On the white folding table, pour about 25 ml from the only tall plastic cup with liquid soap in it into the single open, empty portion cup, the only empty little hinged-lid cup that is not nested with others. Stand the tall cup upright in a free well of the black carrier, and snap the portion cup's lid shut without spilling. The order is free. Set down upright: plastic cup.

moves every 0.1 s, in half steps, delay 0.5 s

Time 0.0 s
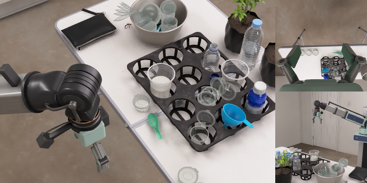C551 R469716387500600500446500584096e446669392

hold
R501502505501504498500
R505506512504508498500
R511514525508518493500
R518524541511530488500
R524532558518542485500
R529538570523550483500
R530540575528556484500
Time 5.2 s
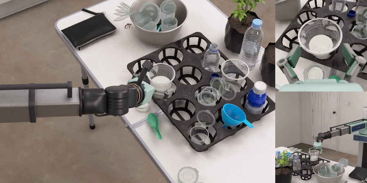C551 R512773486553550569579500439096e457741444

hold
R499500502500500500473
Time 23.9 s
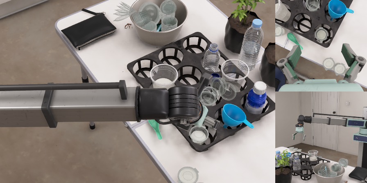C551 R535749433524587544587500451096e496702410

hold
hold
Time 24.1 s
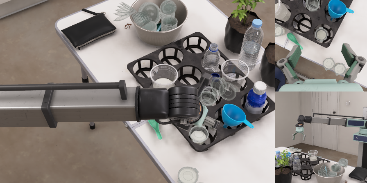C551 R535749433524587544587500451096e496702410

hold
hold
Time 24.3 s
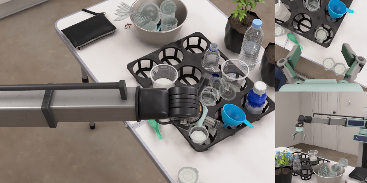C551 R535749433524587544587500451096e496702410

hold
hold
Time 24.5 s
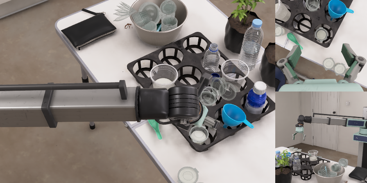C551 R535749433524587544587500451096e496702410

done
